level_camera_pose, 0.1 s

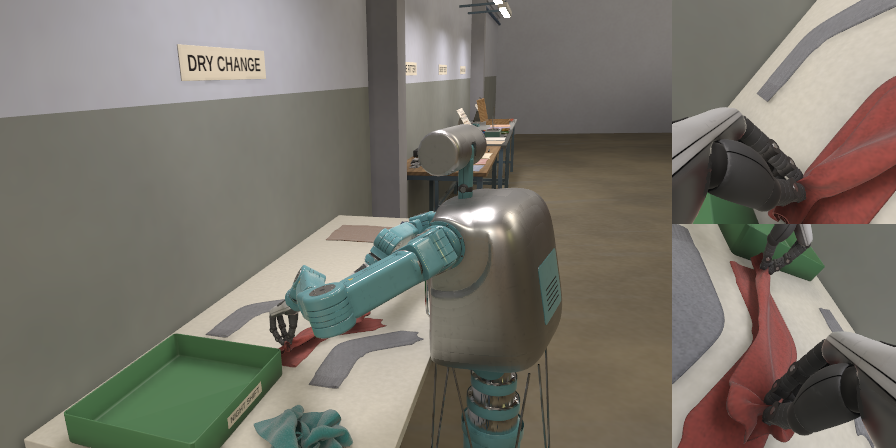R 37 678 1500, 0 100 0, -98 0 -20, 0, tips 16 38 125, 23 51 126, 5 50 126. L -172 683 1315, 0 100 0, 84 0 -54, 0, tips 16 -37 126, 22 -52 126, 4 -50 125. Base. Camera 1539, -1 26 96, 100 5 0
R509670625500600500402500480000t500500500i500500500m500500500 L457671579500600500584500446000t500500500i500500500m500500500 B500500500

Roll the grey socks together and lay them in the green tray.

R510673624500600500402500480001t501519493i497489496m500494497 L458674578t501479492i498513494m501505497
